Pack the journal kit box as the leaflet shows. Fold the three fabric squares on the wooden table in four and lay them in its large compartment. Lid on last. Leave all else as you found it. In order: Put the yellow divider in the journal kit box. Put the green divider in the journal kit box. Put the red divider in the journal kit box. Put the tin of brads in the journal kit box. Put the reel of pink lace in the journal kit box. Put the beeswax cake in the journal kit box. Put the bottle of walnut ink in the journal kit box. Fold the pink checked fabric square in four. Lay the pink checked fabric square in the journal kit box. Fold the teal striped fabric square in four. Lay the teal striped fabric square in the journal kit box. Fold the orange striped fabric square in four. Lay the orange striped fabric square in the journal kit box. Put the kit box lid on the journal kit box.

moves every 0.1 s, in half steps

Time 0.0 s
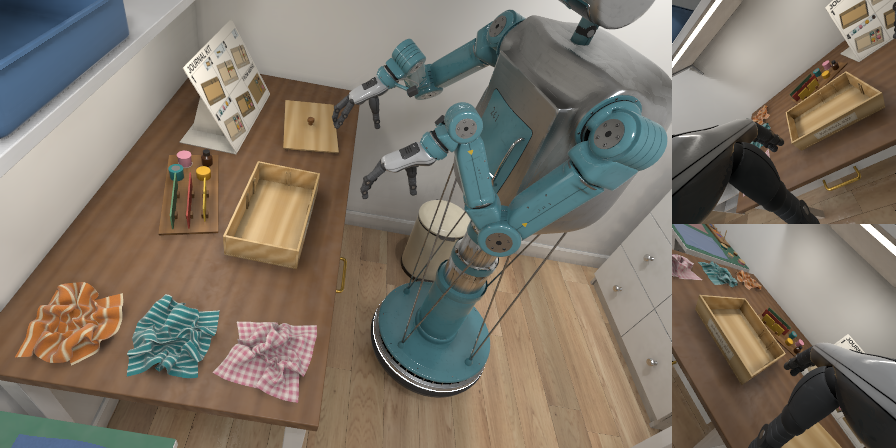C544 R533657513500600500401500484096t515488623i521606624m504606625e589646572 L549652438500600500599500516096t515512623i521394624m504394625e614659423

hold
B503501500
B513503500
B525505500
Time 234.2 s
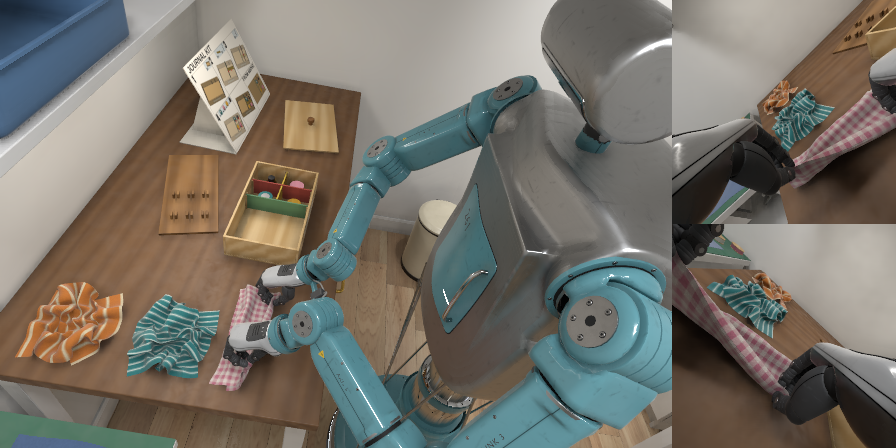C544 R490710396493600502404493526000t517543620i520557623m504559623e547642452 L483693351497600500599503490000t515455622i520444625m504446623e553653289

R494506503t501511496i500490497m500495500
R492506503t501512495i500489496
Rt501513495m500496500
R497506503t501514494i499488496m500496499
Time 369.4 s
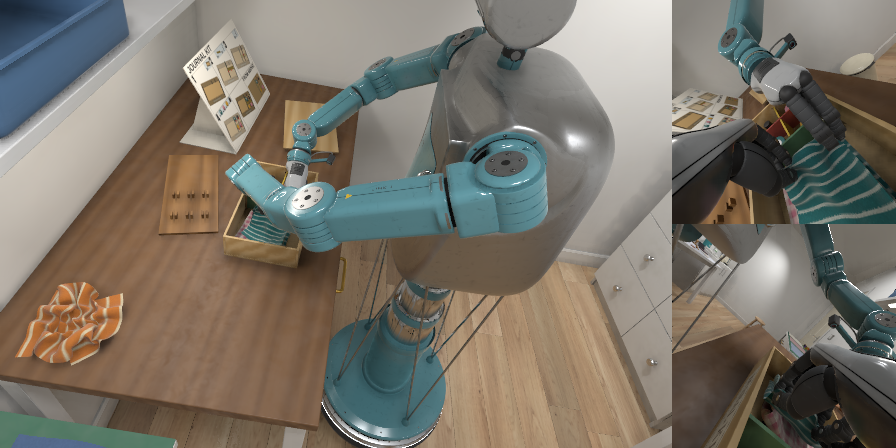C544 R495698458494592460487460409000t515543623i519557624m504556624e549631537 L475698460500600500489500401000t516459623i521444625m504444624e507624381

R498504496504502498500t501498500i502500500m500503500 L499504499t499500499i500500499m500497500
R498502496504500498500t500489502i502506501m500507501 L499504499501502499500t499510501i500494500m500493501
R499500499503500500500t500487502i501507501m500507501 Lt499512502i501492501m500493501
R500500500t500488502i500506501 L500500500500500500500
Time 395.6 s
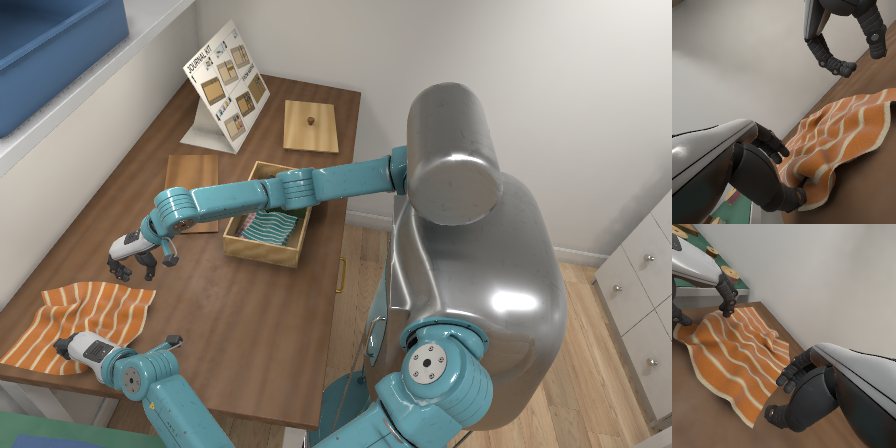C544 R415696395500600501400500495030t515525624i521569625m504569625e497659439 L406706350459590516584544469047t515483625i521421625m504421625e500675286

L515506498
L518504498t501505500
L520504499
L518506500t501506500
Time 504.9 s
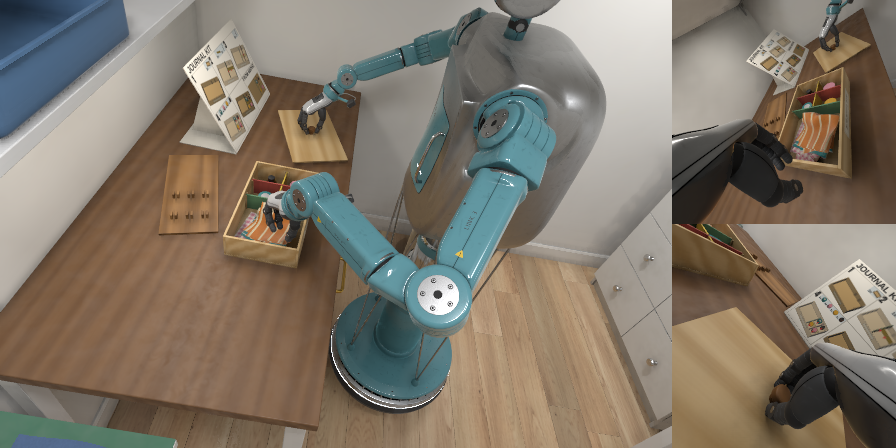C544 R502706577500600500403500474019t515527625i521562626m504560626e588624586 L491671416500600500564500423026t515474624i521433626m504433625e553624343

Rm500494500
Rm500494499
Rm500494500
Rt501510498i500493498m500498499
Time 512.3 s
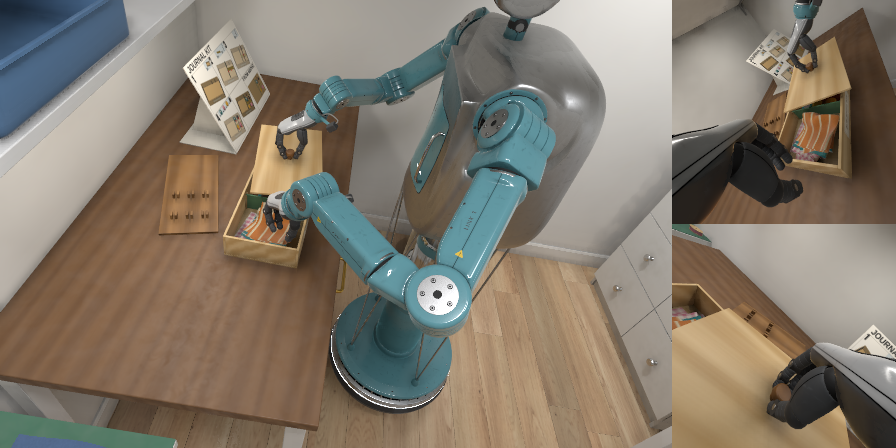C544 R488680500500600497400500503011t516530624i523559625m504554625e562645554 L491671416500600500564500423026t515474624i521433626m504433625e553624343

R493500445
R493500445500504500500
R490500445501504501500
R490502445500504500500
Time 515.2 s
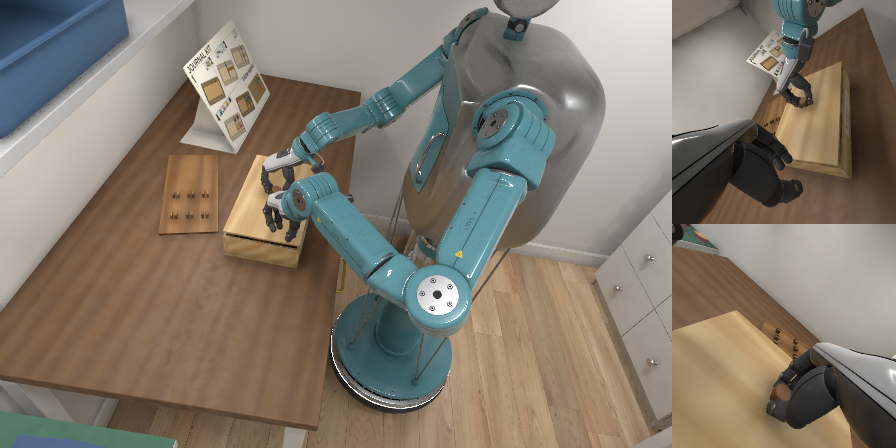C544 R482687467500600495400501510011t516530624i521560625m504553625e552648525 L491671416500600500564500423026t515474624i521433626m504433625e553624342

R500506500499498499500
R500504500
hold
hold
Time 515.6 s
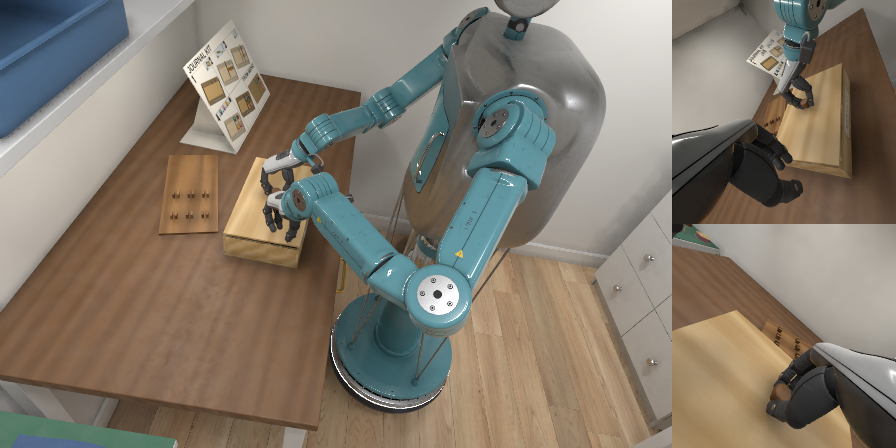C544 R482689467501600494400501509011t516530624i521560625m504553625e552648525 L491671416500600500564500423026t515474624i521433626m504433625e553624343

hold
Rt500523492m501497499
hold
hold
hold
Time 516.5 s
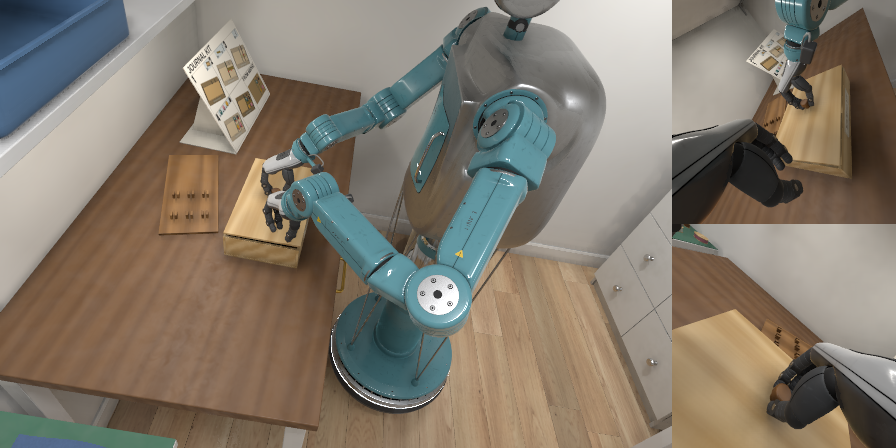C544 R482689467500600494400501510011t515530624i521560625m504553625e553648525 L491671416500600500564500423026t515474624i521433626m504433625e553624343

R500502500
hold
R500502500
R500502500
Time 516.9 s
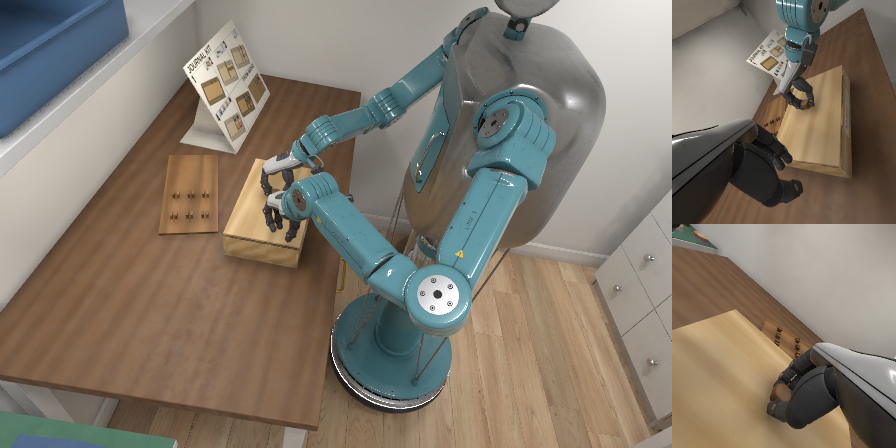C544 R482690467500600494401501510011t515530624i521560625m504553625e553648525 L491671416500600500564500423026t515474624i521433626m504433625e553624343

R500502500
R500502500
R500502500
R500502500
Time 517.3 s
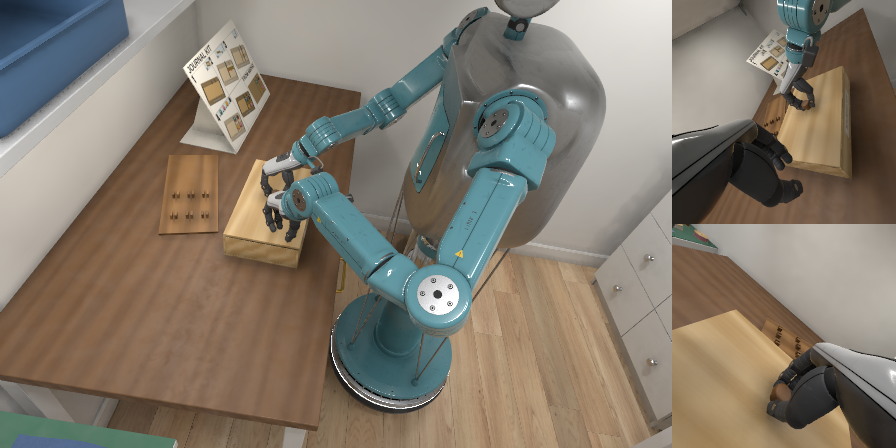C544 R482690467500600494401501510011t515530624i521560625m504553625e553648525 L491671416500600500564500423026t515474624i521433626m504433625e553624343

R500502500
R500502500
R500502500
hold
R500502500
R500504500
hold
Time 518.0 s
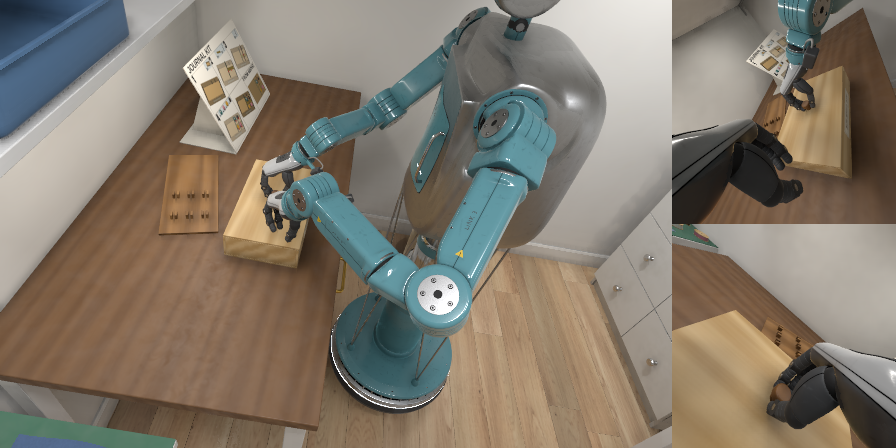C544 R482691467500600494401501510011t515530624i521560625m504553625e553648524 L491671416500600500564500423026t515474624i521433626m504433625e553624343

hold
R500506500
R500498500
hold
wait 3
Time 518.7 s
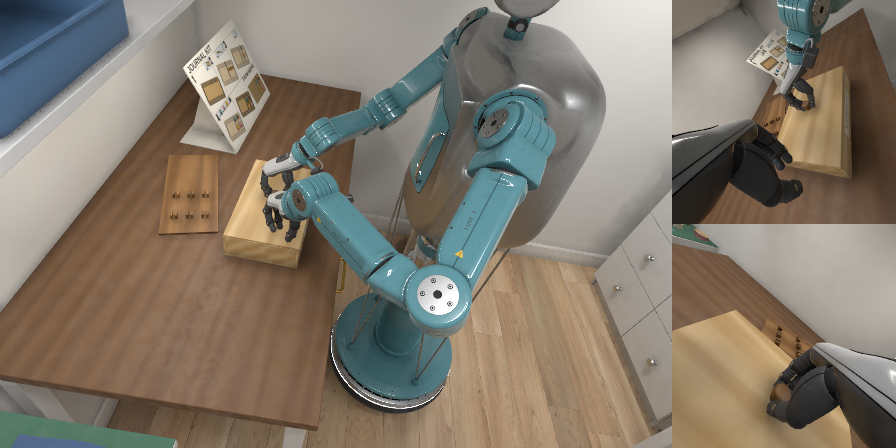C544 R482691467500600494401501510011t515530624i521560625m504553625e553648524 L491671416500600500564500423026t515474624i521433626m504433625e553624343

R500500500
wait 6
R500506500
R500510500
R501512501
hold
R501514501
Rm501498500
hold
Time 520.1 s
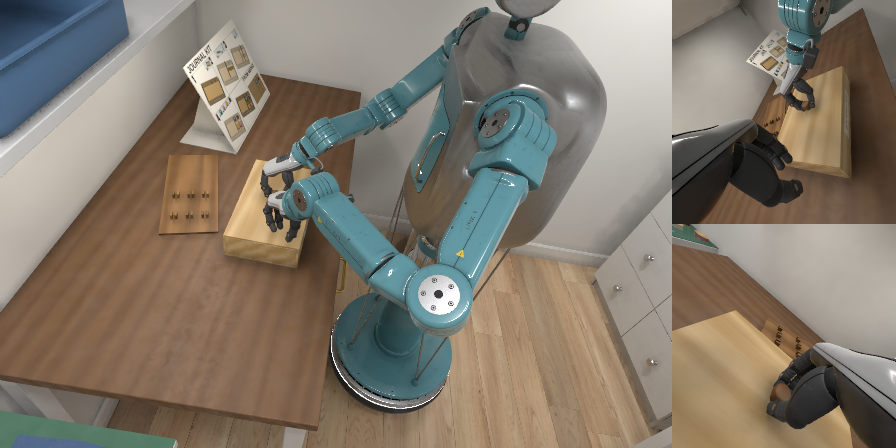C544 R482691467500600494400500510011t515530624i521560625m504553624e553648524 L491671416500600500564500423026t515474624i521433626m504433625e553624343

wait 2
Rt500516495i499488496m500499500
R501510499t500504499i500497499
Rt500499500i500501500m500501500
R501508501t500499500i500502500m500502500
Rt500498500i500502500m500503500
R500506500t500497500i500503500m500504500
Rt500492500i500508500m500512500
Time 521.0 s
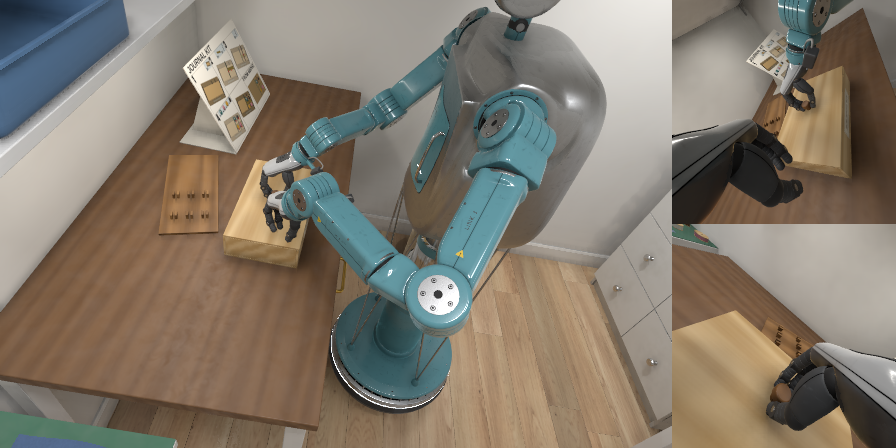C544 R482691467500600494401501510015t515529624i521561625m504555624e553648524 L491671416500600500564500423026t515474624i521433626m504433625e553624343

Rt500486500i500515500m500518500
Rt500479500i499522500m501524500
Rt500474499i499527499m501527500
Rt500472498i499529497m502532498
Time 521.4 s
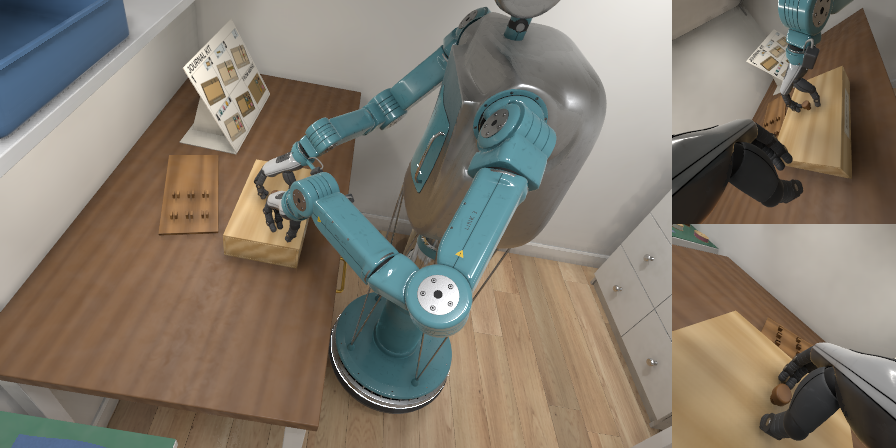C544 R482691467500600494400500510057t515509624i521584625m504579624e553648524 L491671416500600500564500423026t515474624i521433626m504433625e553624343

R501506501t500471496i500521498m502534496
Rt500486499i500511501m501534494
Rt500496500i501505501m500528493
Rt500503501i501500501m499504502
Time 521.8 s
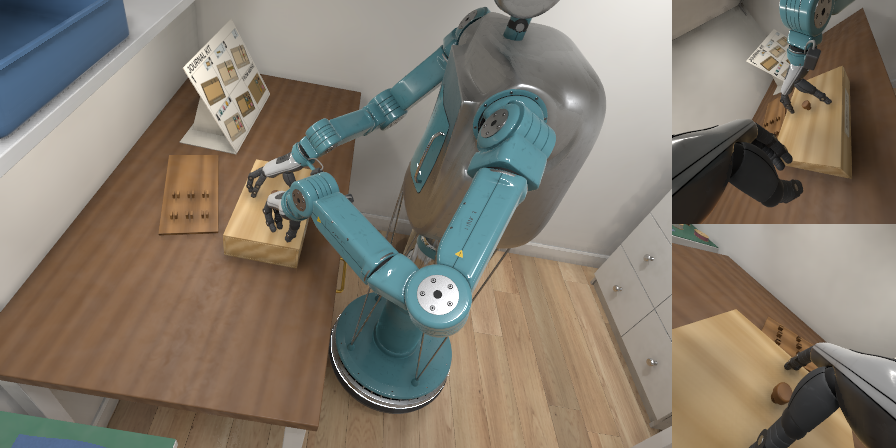C544 R482692467500600494400500510096t515485622i521606624m506620618e554649524 L491671416500600500564500423026t515474624i521433626m504433625e553624343

Rt500503501i501500500m498489506
Rm499484507
Rm499490504
Rm500492503
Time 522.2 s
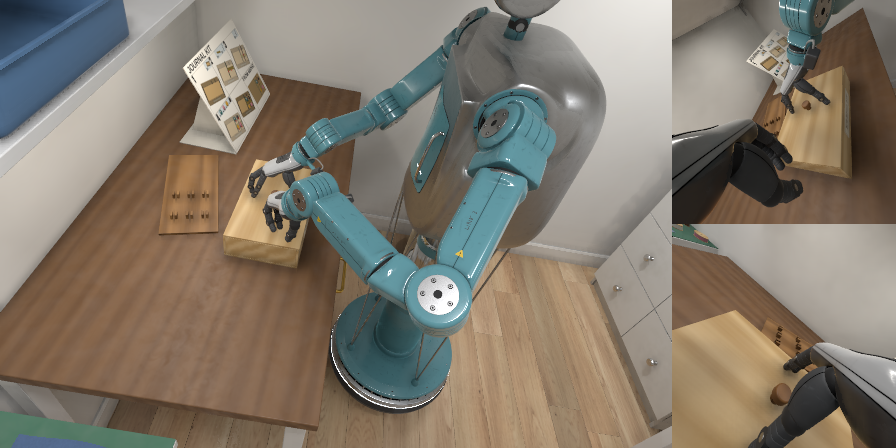C544 R482691467499600494400500510096t515487623i521604625m504612624e554649525 L491671416500600500564500423026t515474624i521433626m504433625e553624343

Rm499492502
Rm500491502
Rm500491502
Rm500491502
hold
hold
Rm499492502
hold
hold
hold
hold
Rm500494501
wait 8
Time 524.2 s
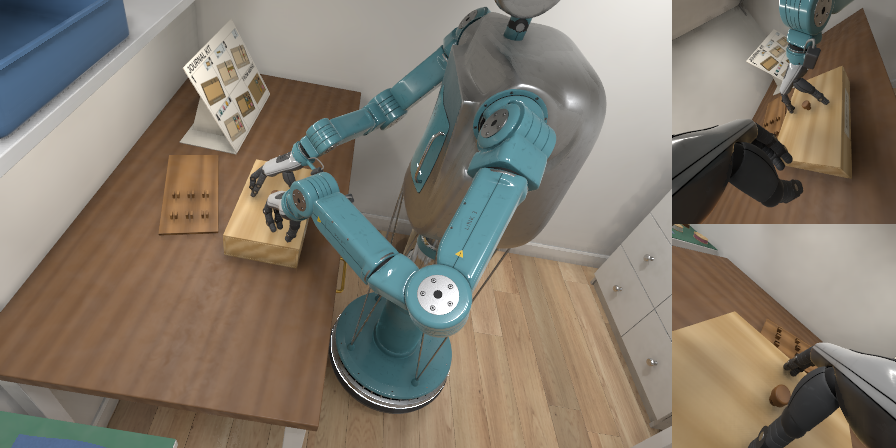C544 R482691467498600494400499510096t515488623i521604625m504606626e554649525 L491671416500600500564500423026t515474624i521433626m504433625e553624343

R504502501m501495500 Lt500504500i500495500m500496500
R504494501 L500498500t500510500i500490500m500490500
R503480500 L500496500t500515500i500485500m500485500
R500462500m500502500 L500494500t500517500i500483500m500483500
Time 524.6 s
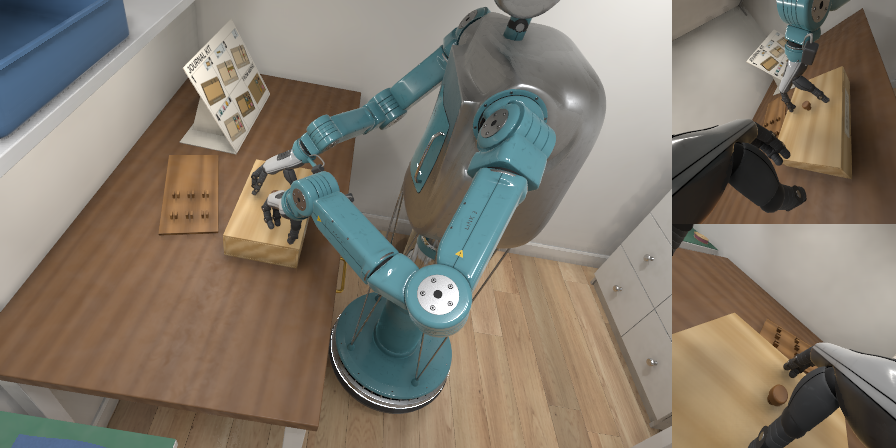C544 R483688467500600494400500510096t515488623i521604625m505601626e553648525 L491671416500600500564500423049t515485624i521421626m504420626e553624342

R499446499m499504500 L500494500t500518500i500482500m500483500
R500438500m499505500 L500492500t500518500i500482500m500483500
R509440508 L503490497t500518499i500483499m500482500
R516446518 L510490492500498500500t500513498i500489498
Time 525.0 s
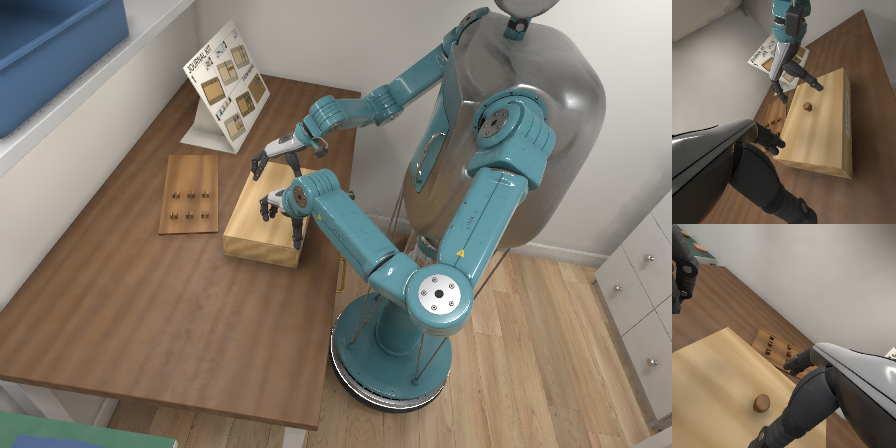C544 R484675468500600493401500510096t515488623i521604625m504606626e551646525 L492669415500600500564500423095t515508624i521398625m504398626e553623342

R531460531501500499500 L516492488500496500500m500493499
R543474542504500498500e513504542 L520492483500494500500
R549480547e521506549 L523492480500494500500i500499500
R553484548e526508548 L524492479500494500500
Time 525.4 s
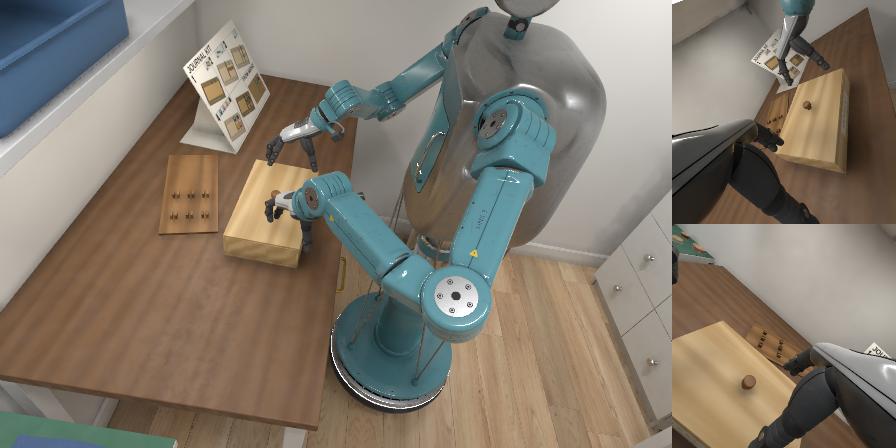C544 R493669477500600495400500510096t515488623i521605625m504606626e554647533 L496667412500600500567500426096t515512623i521394624m504394625e557619338

R555486550503500500500 L526492477500492500500
R552484550504500498500 L524492479500492500500
R552484550 L524494479500494500500
R552484550 L524494479499494499500
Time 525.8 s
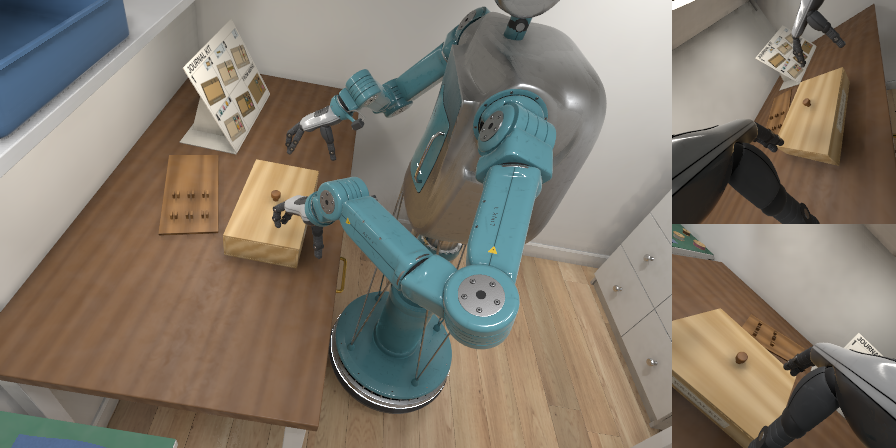C544 R504666487500600496400500510096t515488623i521605625m504606626e560649543 L501666407499600500571500429096t515512623i521394624m504394625e562612333

R552484550504500498500 L524492479500494497500
R553484548 L524492479501494499500
R552486547 L524492479500494500500
R548486546503500500500 L523492480500494500500
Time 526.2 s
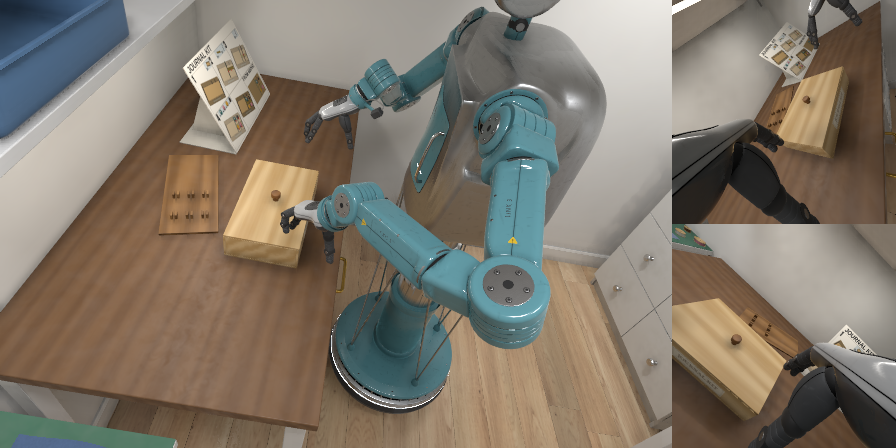C544 R516662498500600498400500510096t515488623i521605625m504606626e568649553 L507664403500600500574500433096t515512623i521394624m504394625e566603329

R540488539 L518494484500494500500
R530490530e516490530 L513496485
R515496516501500499500e505492518 L511498491500498500500
L507498495500498500500
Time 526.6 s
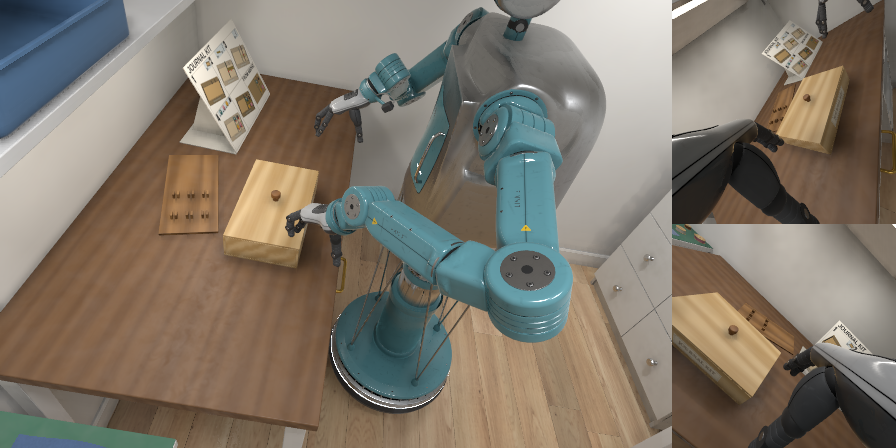C544 R521661503500600499400500510096t515488623i521605625m504606626e572647560 L509663400500600500576500435096t515512623i521394624m504394625e568594328

R500500500501500499500 L503500497
hold
hold
hold
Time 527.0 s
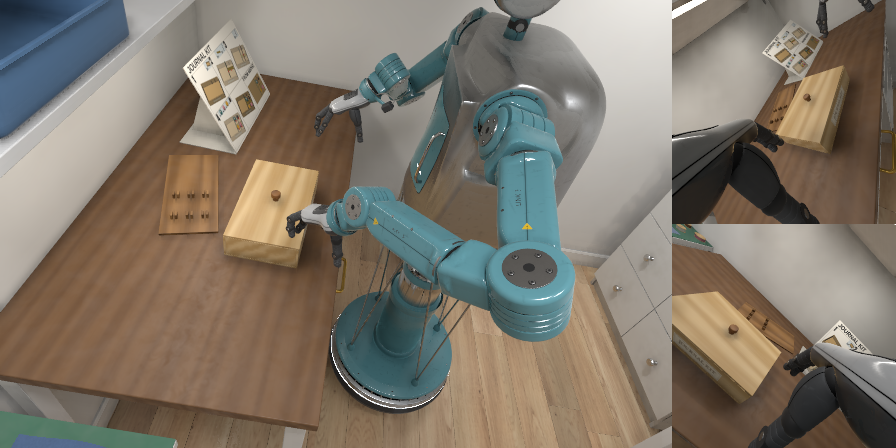C544 R521661503501600500400501510096t515488623i521605625m504606626e572647559 L510663400500600500576500435096t515512623i521394624m504394625e569593327

hold
hold
hold
hold
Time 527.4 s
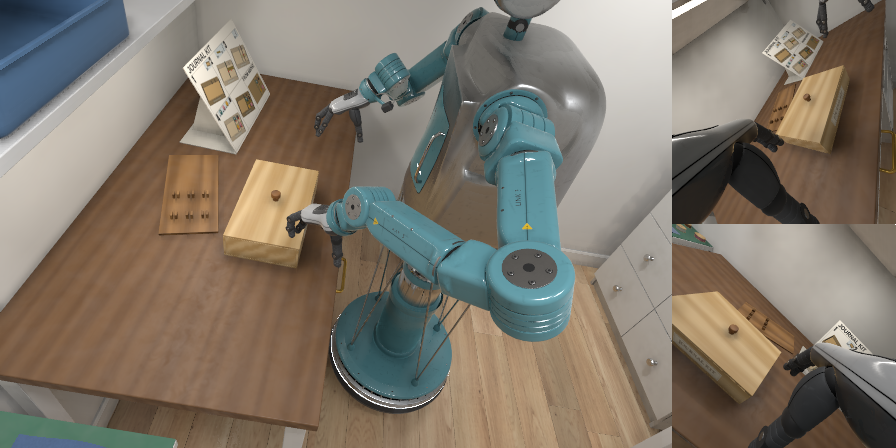C544 R521661503501600500400501510096t515488623i521605625m504606626e572647559 L509663400500600500576500435096t515512623i521394624m504394625e569594327

hold
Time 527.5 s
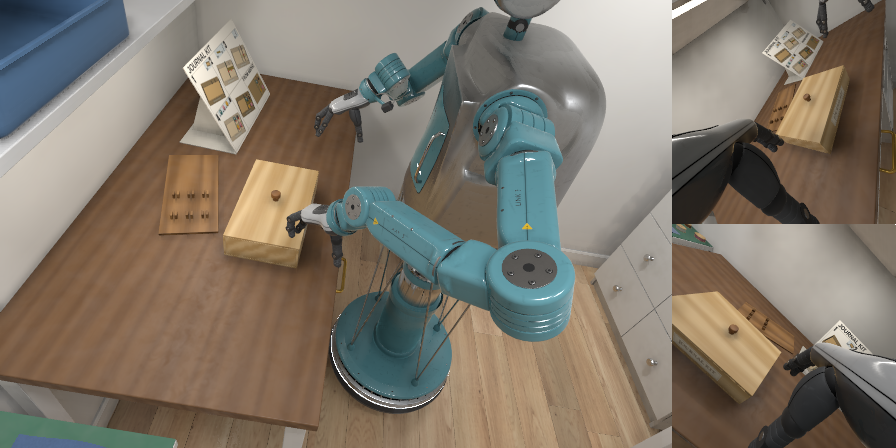C544 R521661503501600500400501510096t515488623i521605625m504606626e572647559 L509663400500600500576500435096t515512623i521394624m504394625e569594327

hold
hold
hold
hold
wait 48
done
